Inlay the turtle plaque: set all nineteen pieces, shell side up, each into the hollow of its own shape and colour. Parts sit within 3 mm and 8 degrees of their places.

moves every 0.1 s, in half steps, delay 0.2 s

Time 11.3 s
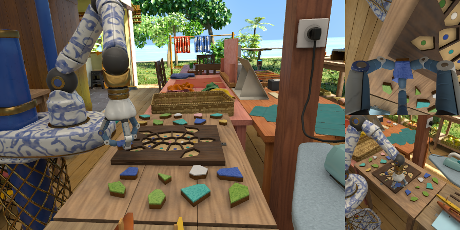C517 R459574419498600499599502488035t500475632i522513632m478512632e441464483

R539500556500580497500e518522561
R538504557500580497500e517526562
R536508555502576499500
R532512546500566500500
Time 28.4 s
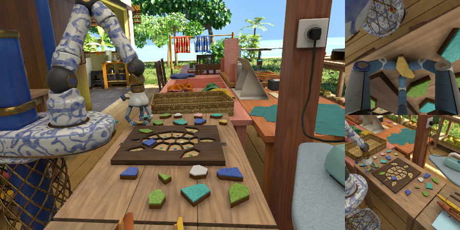C517 R458586506500600499588501547029t500477632i520511632m480511632e413457519

R504466495500504500500
R510458487500510500500
R530456467500526500500e492496496
R551462444500544500500
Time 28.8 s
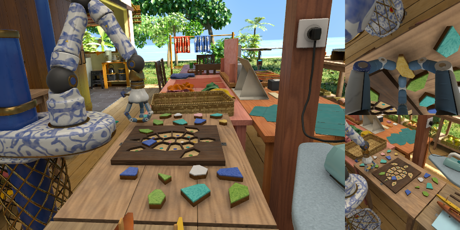C517 R459582505500600499589500546029t500477632i520511632m480511632e410456516

R572474423500562500500
R585486406498574501500
R589494398497580500500
R590498400499580498500e604560509
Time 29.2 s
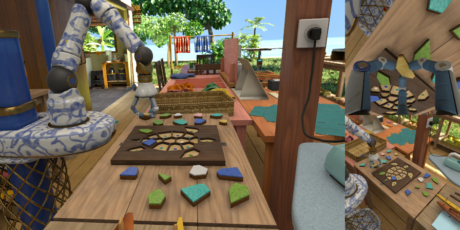C517 R471574492499600500599501511029t500477632i520511632m480511632e413457517

R590500400499578498500e606566495
R592502399499578498500e604570479
R588504401499578498500e596570465
R587506402499578496500e591572454
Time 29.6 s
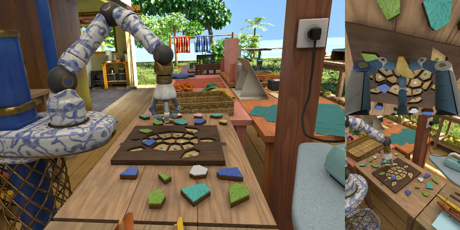C517 R491574472498600499589501454029t500477632i520511632m480511632e436469519

R578510414499568496500
R561514432499554498500
R539516458499534498500
R520516480499516496500
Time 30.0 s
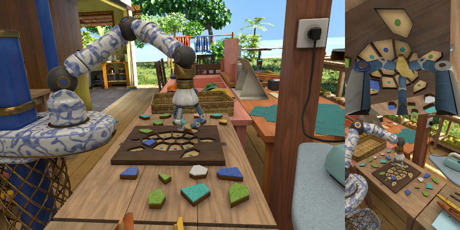C517 R508576453498600500553501415029t500477632i520511632m480511632e455484510

R508512494499506496500
R502508499
hold
hold
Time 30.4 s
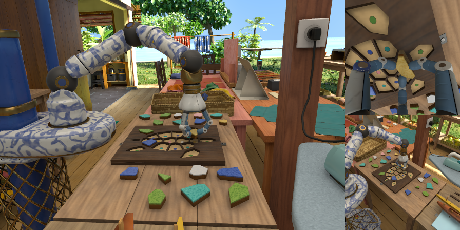C517 R513579448499600500542500409029t500477632i520511632m480511632e460490505

hold
hold
R500500500
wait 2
R501508502502500503500
R501518502t500504498i495496497
R502522499502500503500
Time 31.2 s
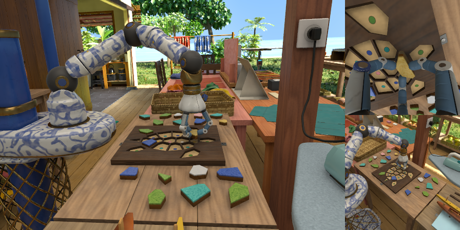C517 R513579449500600500543500410029t500477632i520511632m480511632e460490505

R502516499
R500512500
R500510500
hold
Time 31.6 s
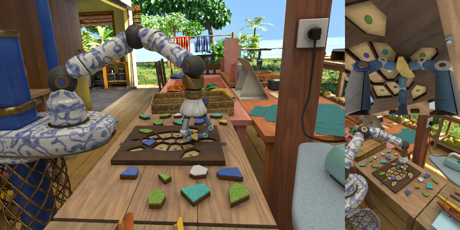C517 R513583449497600501543502410029t500477632i520511632m481511632e462493504

R500502500
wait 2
Rt500502499i498498499m503498499
Rt500499500i499500500m501500500
Ri501500500m499501500
Rt500498500i502501500m498501500
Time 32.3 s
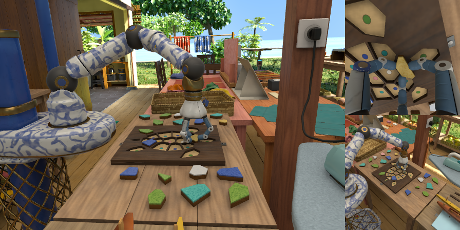C517 R513584449498600501543502410029t500477632i520511632m480511632e462493504

Rt500498500i502501500m498501500
Rt500497500i503502500m497502500
Rt500494501i505504501m494504501
Rt500494500i506504501
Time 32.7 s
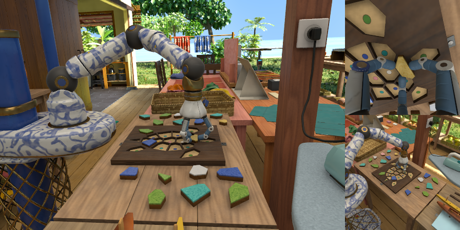C517 R513584449498600501543502410033t500475632i521511631m479512632e462493504

Rt500495500i506504501m494504501
Ri505503502
R500498500t500500501i499500501m501500500
R500492500t500503500i494496498m505497498
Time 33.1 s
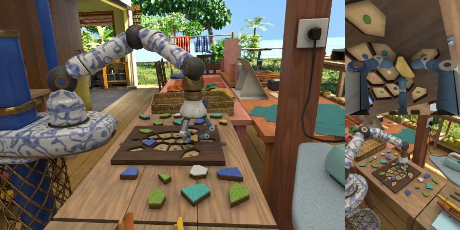C517 R513584449498600501543502410043t500469632i525514631m475514632e462493504

R500484503t500504500i492495497m507496498
R500476507e494494509
R505472526t500499500i503502502m497502502
R511470554t500499500i505503502
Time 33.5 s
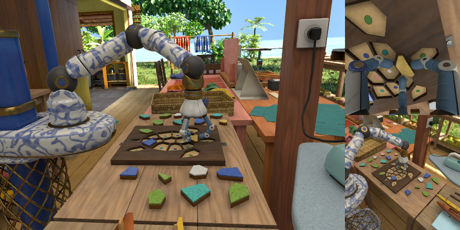C517 R513583449497600501543502410038t500470633i523513631m477513631e462492504

R515476586
R520486613500502500500e472494566
R524492629499502498500e470502573
R524496635e469506568
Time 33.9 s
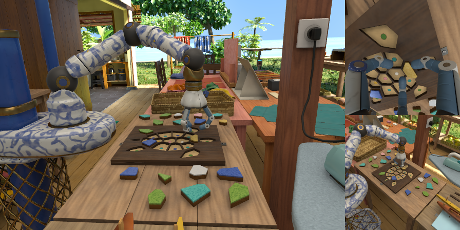C517 R514577460498600501543502410042t500470633i525514632m475515632e458490511

R524500635e471510562
R525500636e474514555
R525502636e477518550
R525504636502500499500e479524546
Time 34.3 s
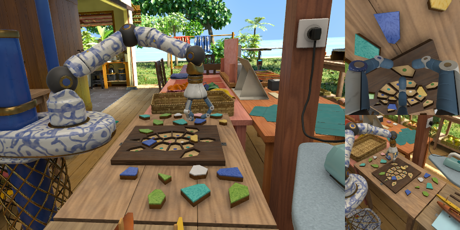C517 R519576488498600500542501409043t500470633i526515632m475515633e451491526

R522508623500500497500e486526538
R519514606e492528529
R514516575e497524520
R508516544
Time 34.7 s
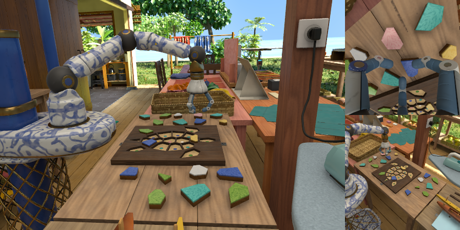C517 R523577516499600499542500409043t500470633i526515632m475515633e447496535

R504514519
R501510504
R502506499
hold
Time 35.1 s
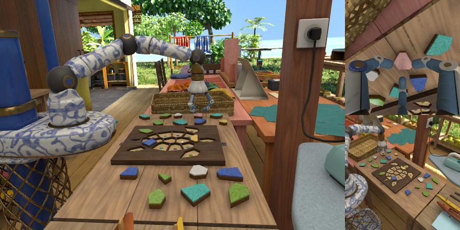C517 R525580527499600499542500409043t500470633i526515632m475515633e447500538

hold
hold
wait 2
R499512498
R499522498
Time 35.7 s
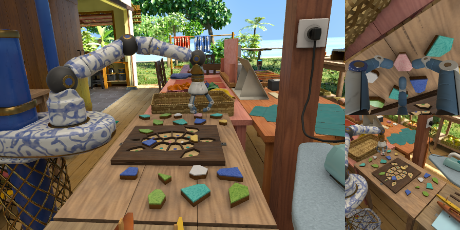C517 R525581527499600500542500409043t500470633i526515632m475515633e447500538

R500526500
R500522500
R500512500
hold
